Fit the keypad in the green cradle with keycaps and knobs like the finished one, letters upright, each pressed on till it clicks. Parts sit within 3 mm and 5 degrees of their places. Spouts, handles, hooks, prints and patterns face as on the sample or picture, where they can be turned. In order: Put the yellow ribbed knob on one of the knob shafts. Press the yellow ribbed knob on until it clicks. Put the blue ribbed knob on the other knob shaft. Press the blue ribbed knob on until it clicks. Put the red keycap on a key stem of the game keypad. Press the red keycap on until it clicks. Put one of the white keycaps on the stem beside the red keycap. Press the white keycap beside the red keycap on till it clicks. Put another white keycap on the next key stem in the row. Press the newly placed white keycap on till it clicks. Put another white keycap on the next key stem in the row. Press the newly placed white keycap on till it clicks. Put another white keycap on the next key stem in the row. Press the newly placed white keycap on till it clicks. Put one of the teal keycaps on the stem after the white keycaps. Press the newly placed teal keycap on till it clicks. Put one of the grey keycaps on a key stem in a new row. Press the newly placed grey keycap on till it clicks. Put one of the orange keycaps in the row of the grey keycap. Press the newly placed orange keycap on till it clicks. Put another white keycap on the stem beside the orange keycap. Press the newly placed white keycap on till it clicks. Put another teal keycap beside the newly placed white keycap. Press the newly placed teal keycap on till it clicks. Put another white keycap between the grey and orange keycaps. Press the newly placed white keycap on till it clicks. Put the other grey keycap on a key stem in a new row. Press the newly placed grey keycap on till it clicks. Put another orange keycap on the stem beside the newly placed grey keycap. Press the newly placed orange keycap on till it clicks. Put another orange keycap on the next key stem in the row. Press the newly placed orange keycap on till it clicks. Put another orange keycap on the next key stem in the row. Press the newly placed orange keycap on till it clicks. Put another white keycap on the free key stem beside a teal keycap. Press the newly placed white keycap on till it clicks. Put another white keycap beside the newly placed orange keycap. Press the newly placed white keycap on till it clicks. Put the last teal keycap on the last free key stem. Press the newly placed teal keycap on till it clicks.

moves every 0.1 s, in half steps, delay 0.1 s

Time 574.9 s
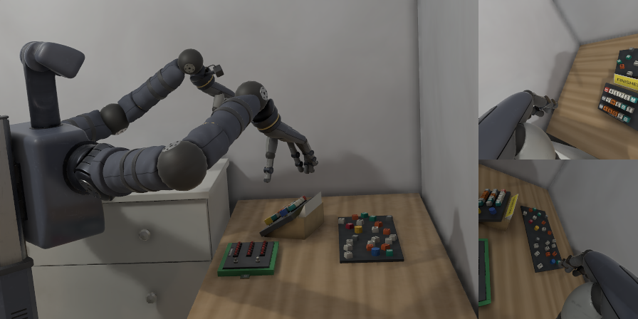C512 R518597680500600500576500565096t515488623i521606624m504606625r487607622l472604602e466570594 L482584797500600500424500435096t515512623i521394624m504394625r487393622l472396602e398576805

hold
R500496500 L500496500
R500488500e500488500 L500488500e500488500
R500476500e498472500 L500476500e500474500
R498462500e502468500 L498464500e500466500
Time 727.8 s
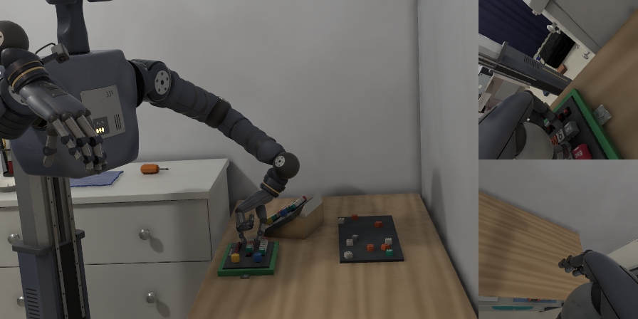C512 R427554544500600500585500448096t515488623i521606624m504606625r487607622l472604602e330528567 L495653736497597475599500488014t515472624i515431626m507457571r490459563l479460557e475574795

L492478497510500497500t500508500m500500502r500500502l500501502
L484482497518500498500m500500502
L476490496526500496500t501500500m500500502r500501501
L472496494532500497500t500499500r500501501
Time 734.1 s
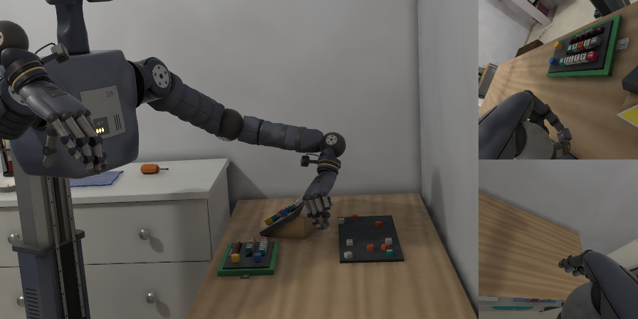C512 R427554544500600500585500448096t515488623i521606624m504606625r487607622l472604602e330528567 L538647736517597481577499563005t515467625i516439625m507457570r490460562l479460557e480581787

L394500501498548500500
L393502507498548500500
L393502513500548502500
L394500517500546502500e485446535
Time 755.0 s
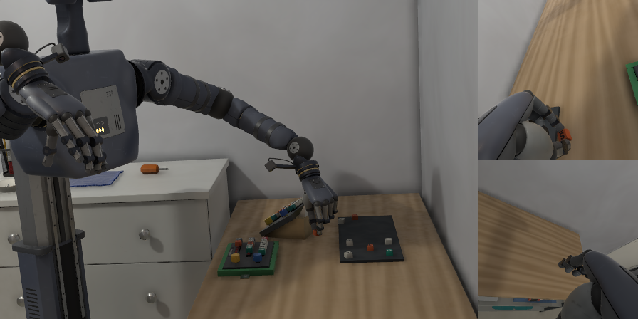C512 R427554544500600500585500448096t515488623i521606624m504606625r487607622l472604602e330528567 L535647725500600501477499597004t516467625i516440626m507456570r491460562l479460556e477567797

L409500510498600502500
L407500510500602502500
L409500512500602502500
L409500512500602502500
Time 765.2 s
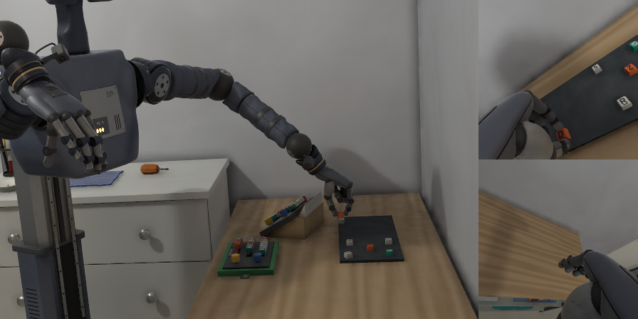C512 R427554544500600500585500448096t515488623i521606624m504606625r487607622l472604602e330528567 L556647756501600501400501502004t515466624i515438625m506456571r490459562l478460556e477558799

L433500410498504502500
L422500423498504500500e492518499
L411500438500504500500e492506503
L399500455e491492507
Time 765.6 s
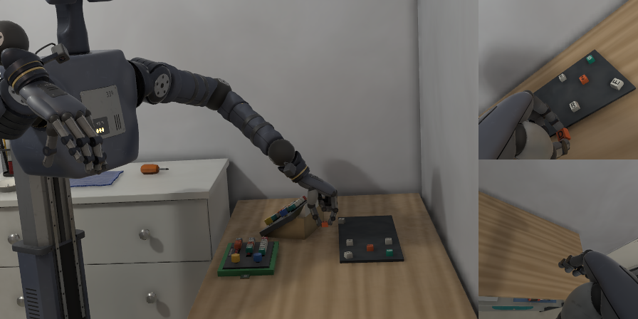C512 R427554544500600500585500448096t515488623i521606624m504606625r487607622l472604602e330528567 L540647737500600500400500504004t515466624i515438625m506456571r490459562l478460556e475562799

L394500469
L391502479500502502500
L389502483500504502500
L389500485500504500500
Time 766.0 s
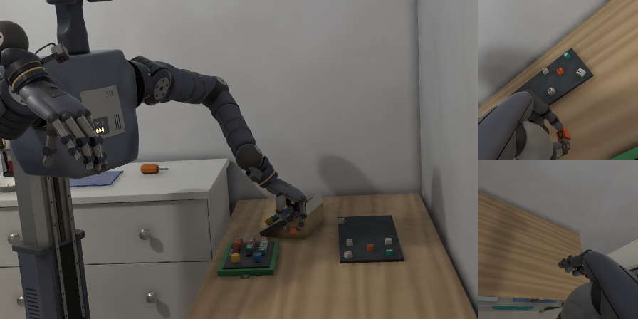C512 R427554544500600500585500448096t515488623i521606624m504606625r487607622l472604602e330528567 L517647731500600500400500506004t515466624i515438625m506456571r490459562l478460556e473559802

L389500485500504500500
L391502485
L397504485500502502500
L425516490
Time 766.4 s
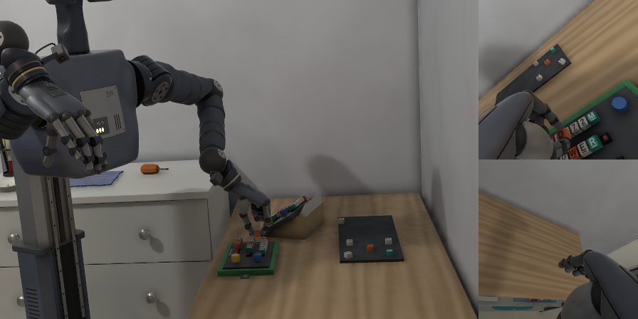C512 R427554544500600500585500448096t515488623i521606624m504606625r487607622l472604602e330528567 L493647728500600500400500508004t515466624i515438625m506456571r490459562l478460556e465565804

L458526492
L484520497
L496508500
hold
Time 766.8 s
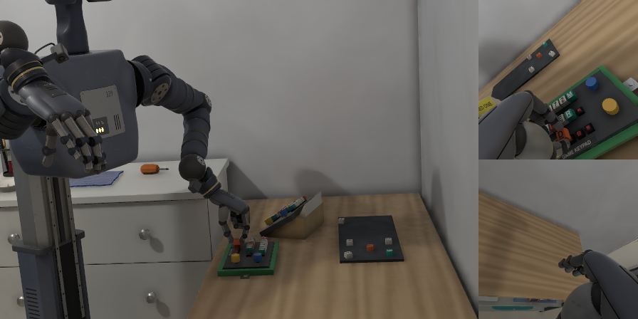C512 R427554544500600500585500448096t515488623i521606624m504606625r487607622l472604602e330528567 L485650727500600500400500509004t515466624i515438625m506456571r490459562l478460556e460571804

hold
L498500500500502500500
L498502498500504500500
L498506498
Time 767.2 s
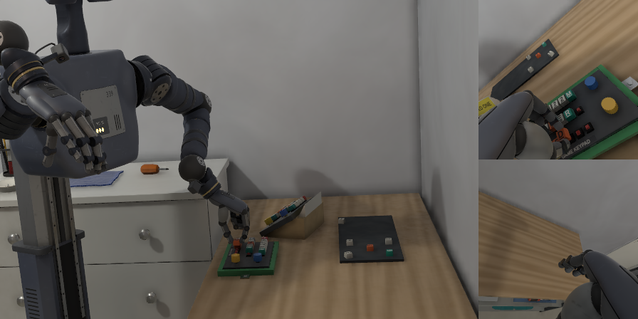C512 R427554544500600500585500448096t515488623i521606624m504606625r487607622l472604602e330528567 L485651726500600500401500510004t515466624i515438625m506456571r490459562l478460556e460571804

L500510500
L500512502
L500512500
L500512500
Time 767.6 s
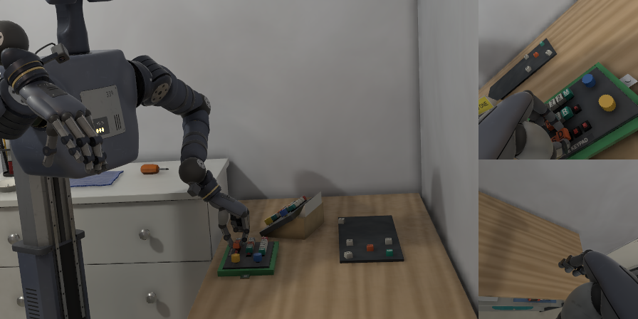C512 R427554544500600500585500448096t515488623i521606624m504606625r487607622l472604602e330528567 L484653726500600500401500510004t515466624i515438625m506456571r490459562l478460556e459572804

L500508500
L500504500
hold
hold
Lt500499500i500502500m500500499
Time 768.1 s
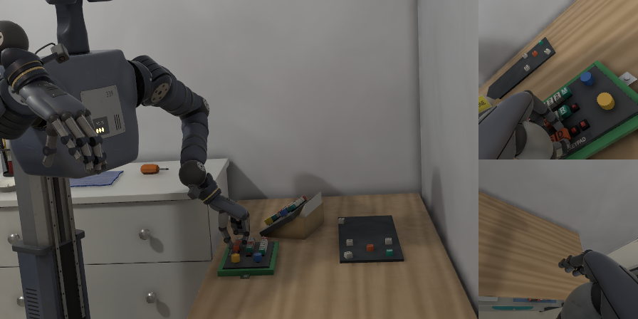C512 R427554544500600500585500448096t515488623i521606624m504606625r487607622l472604602e330528567 L484654726500600500401500511004t515466624i515438625m506456571r490459562l478460556e458573803

L500500500498500500500t501500500i500501500m499500500
Lt500501500i500498500m500500501
Lt500503500i500497500m500500501
Lt500504500i500496500
L500498500t500509500i499492500r500500501l500500501
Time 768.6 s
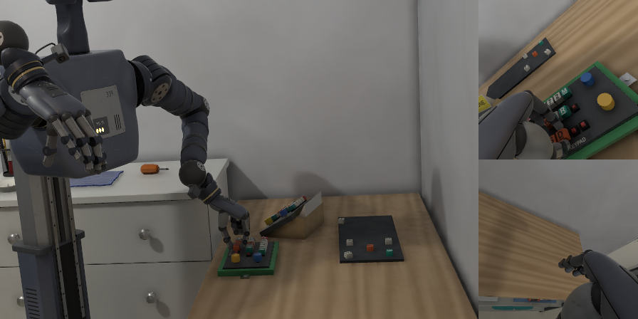C512 R427554544500600500585500448096t515488623i521606624m504606625r487607622l472604602e330528567 L484654726500600499401500511008t514468625i515436625m506456571r490459562l478460556e458573804

L500490500t500509500m500500502r500500502l500500502
L504480500i500496500l501501503
L518480502498500502500i500497500r500500502
L532486501496500504500m500501501
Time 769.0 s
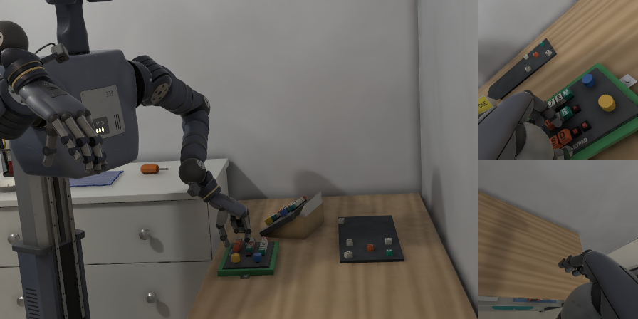C512 R427554544500600500585500448096t515488623i521606624m504606625r487607622l472604602e330528567 L485652726500600499401500510020t514477625i515429625m506456573r490459564l478460558e459571804

L536496501496500506500r500501501
L532502501494500505500m500500501r500501501
L518510502t501500500
L506516502
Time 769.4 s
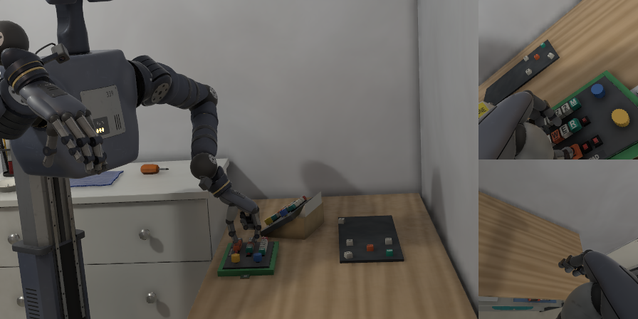C512 R428554544500600500585500448096t515488623i521606624m504606625r487607622l472604602e330528567 L492651726496600495401497511021t514478625i515428625m506456574r490460566l479461559e465565804

L500518504
L498522506
L497528508
L499534510e488520499
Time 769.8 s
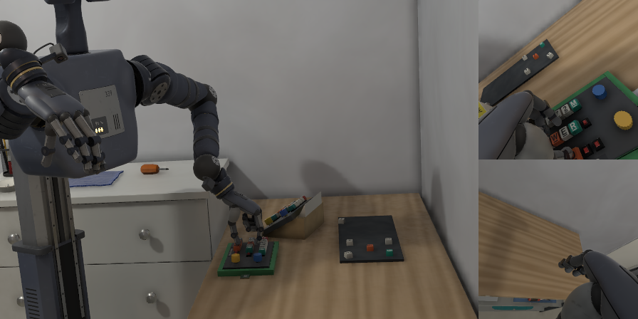C512 R427554544500600500585500448096t515488623i521606624m504606625r487607622l472604602e330528567 L492652726496600494401496511020t514477624i515428625m506456574r490460566l479461559e465565804

hold
L501534510
Lt502502502
hold
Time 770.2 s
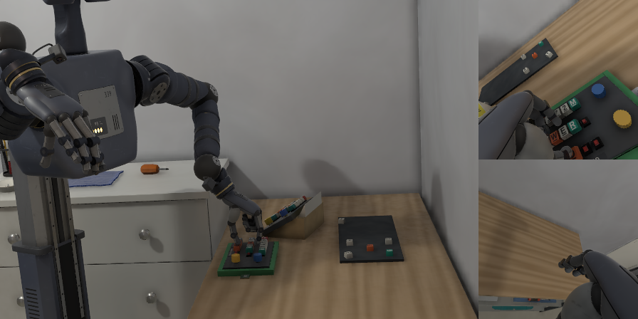C512 R427555544500600500585500448096t515488623i521606624m504606625r487607622l472604602e330528567 L492652727494600494401495511020t514477623i515428625m506456574r490460566l479461559e466564803

L499530508t501500501i500504500
L499512508t501499501i500505500
L505490508t501499501
L529474508504490494500t499498501i500504500
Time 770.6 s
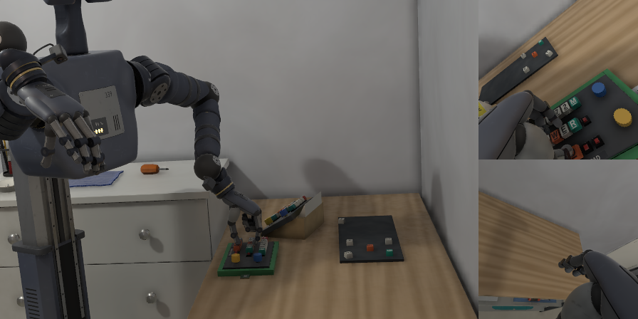C512 R427555544500600500585500448096t515488623i521606624m504606625r487607622l472604602e330529567 L492652728494600495401495511017t516476624i515432625m506456574r490460566l479461559e467563804

L555464509506480495500t499496500
L581476511510470497500t500498500
L601490513514464497500t500497499i500504499m500500498r500500498l500500499
L609498511514462499500t500498500i500502500m500501500r500499500l500500501
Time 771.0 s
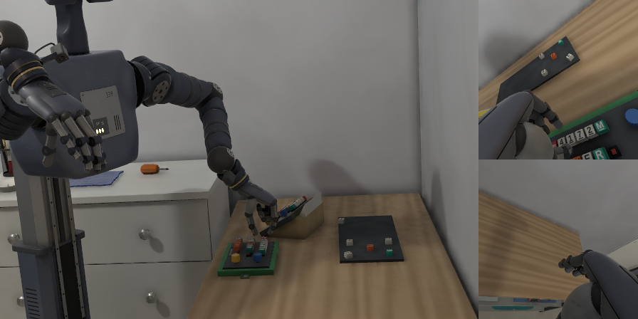C512 R427554544500600500585500448096t515488623i521606624m504606625r487607622l472604602e330529567 L509647730497600502401497490012t515473624i515435625m506456574r490460565l479461559e469569801

L609502513514462501500t500497499i500503499m500500498r500500499l500500499e514580453
L609502517514462503500t500498500m500500498r500500498l500500498e527572444
L607500519514460503500t500501500i500498500m500500501r500500501l500500501e535564437
L602500531514458503500m500500502
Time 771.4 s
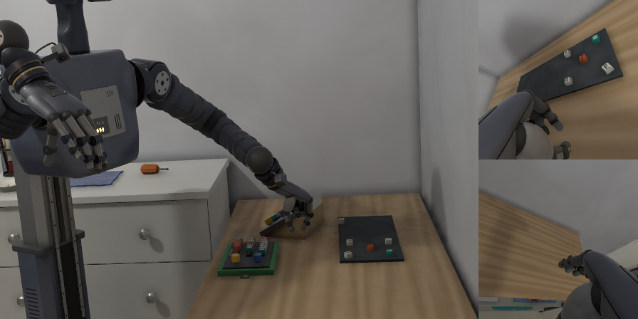C512 R427554544500600500585500448096t515488623i521606624m504606625r487607622l472604602e330528567 L533647734493599510408497461009t515470624i516437624m506457572r490460564l478461558e474585789

L597498544514458505500m500500502
L585500565513456507500
L571500582513456507500
L554500595513458507500
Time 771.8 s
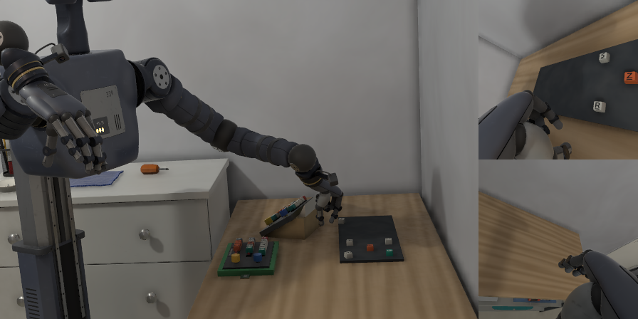C512 R428554544500600500585500448096t515488623i521606624m504606625r487607622l472604602e330528567 L551647747482597516426498433011t515472624i516435625m506457574r490460566l478461560e482590778

L541500604511460507500
L535500607509462507500
L533500607509462509500
L531506603509464509500
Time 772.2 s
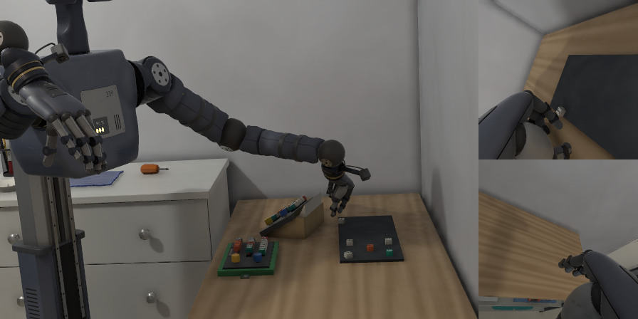C512 R427554544500600500585500448096t515488623i521606624m504606625r487607622l472604602e330528567 L559647770471594516449499414011t515472624i516435625m506457574r490460566l478461560e487588774

L528516593507468509500
L519528562505478506500
L509536531504490502500
L503526510
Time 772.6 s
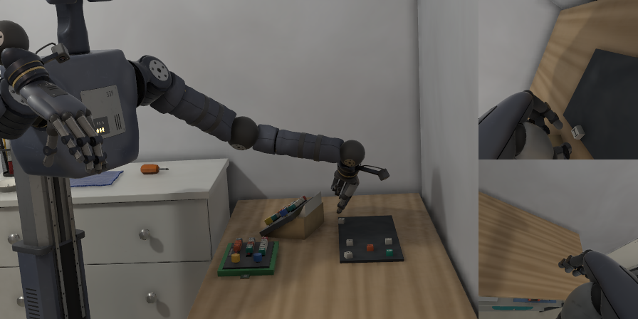C512 R428554544500600500585500448096t515488623i521606624m504606625r487607622l472604602e330528567 L563652783463592513465499406011t515472624i516435625m506457574r490460566l478461560e494587765

hold
hold
hold
L500510502
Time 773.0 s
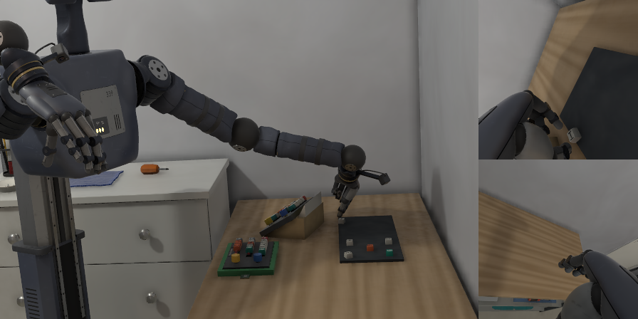C512 R427554544500600500585500448096t515488623i521606624m504606625r487607622l472604602e330528567 L563653783463592514465500406011t515472624i516435625m506457574r490460566l478461560e494587765

L500520502500498500500
L500524500
L500520500
L500514500
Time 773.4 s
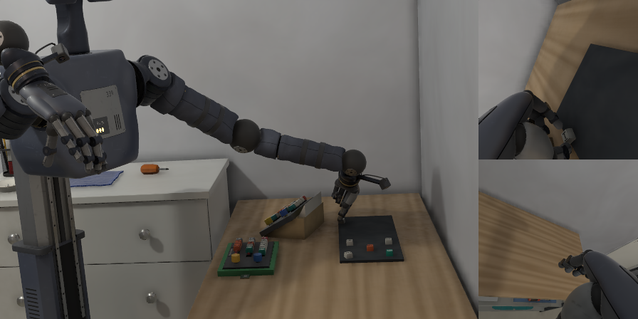C512 R427554544500600500585500448096t515488623i521606624m504606625r487607622l472604602e330528567 L563658784463592513465500406011t515472624i516435625m506457574r490460566l478461560e495588762

L500504500
hold
hold
Lt500497500i500502500
Lt500496500i500503500
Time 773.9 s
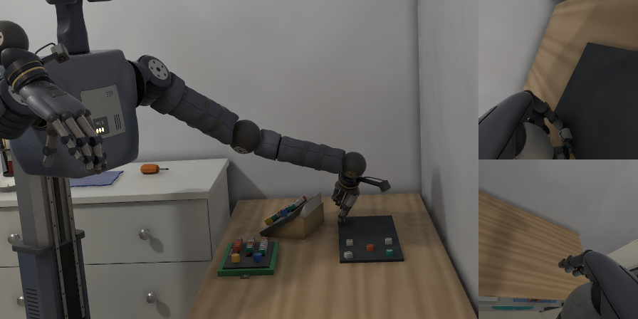C512 R427554544500600500585500448096t515488623i521606624m504606625r487607622l472604602e330528567 L563658784463592513465500406011t515471624i516435625m506457574r490460566l478461560e495588762

hold
Lt500497500i500503500
Lt500497500i500503500
Li500504500
Lt500499500i500501500l500500499
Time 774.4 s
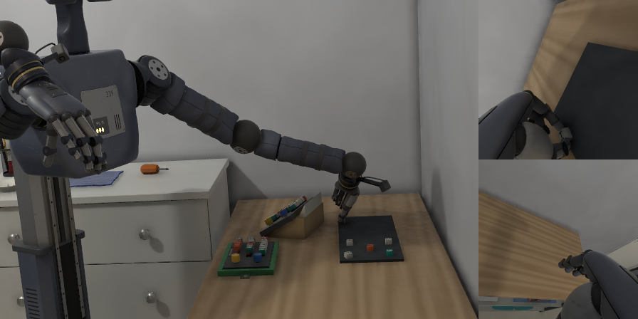C512 R427554544500600500585500448096t515488623i521606624m504606625r487607622l472604602e330528567 L563658784463592513465500406005t515468624i516439626m506457574r490460566l478461560e495588762

Lt500498499i500502499m500500498r500500498l501500498
L500498500t500496499i500504499m500500497r500500497l501500497
L500480500m500500497r500500497
L498458496500502500500m500500497r500499498l500499498
L492446471500510500500r500499498e482488543
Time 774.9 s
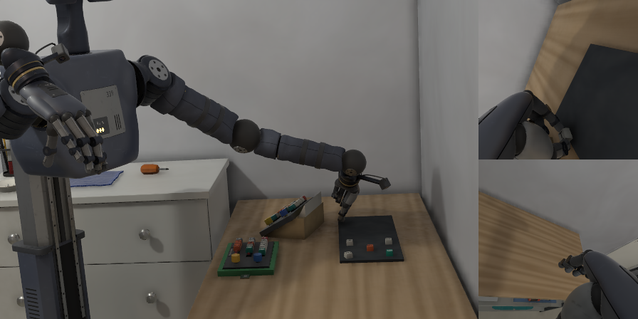C512 R428554544500600500585500448096t515488623i521606624m504606625r487607622l472604602e330528567 L563654783463592514465500406004t515467624i515440625m506456571r490459563l479460557e494588765

L485450445500520500500
L475470418500530500500
L470490399500536502500
L469500393500536502500
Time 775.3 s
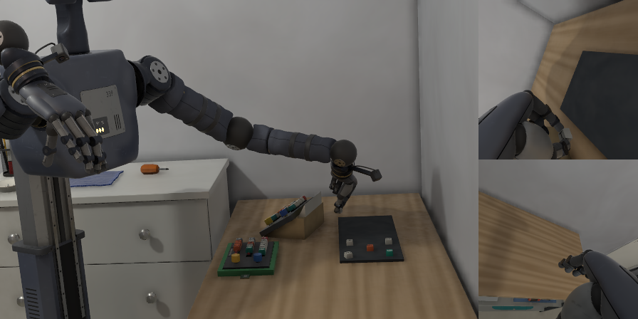C512 R427554544500600500585500448096t515488623i521606624m504606625r487607622l472604602e330528567 L558647767467592521446501416004t515467624i515440625m507456570r490459562l479460556e489588772

L467502393498538500500
L456500398498540500500
L446500403500540502500e486510505
L433500412500540502500
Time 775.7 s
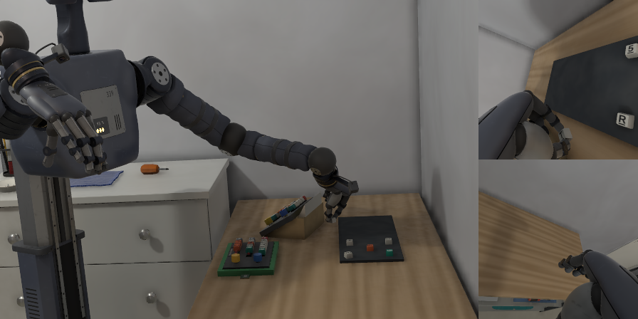C512 R427554544500600500585500448096t515488623i521606624m504606625r487607622l472604602e330528567 L549647745475592530424500435004t515467624i515440625m507456570r490459562l479460556e485592772

L422500423500542500500
L411502436500540502500
L404500448498538502500
L400500453498538502500
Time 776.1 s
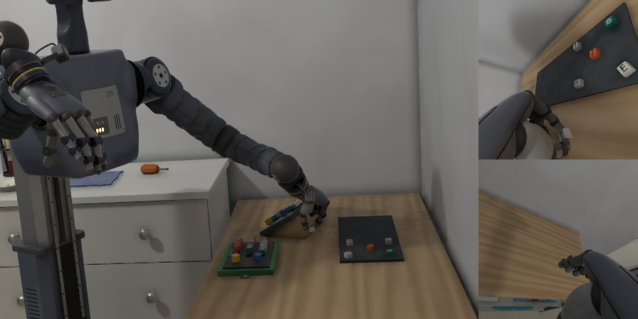C512 R427554544500600500585500448096t515488623i521606624m504606625r487607622l472604602e330528567 L530647731485592536408500461004t515467624i515440625m507456570r490459562l479460556e480593777

L397500457500538500500e478496524
L397500459500538500500
L397500459500538502500
L399502459500536502500
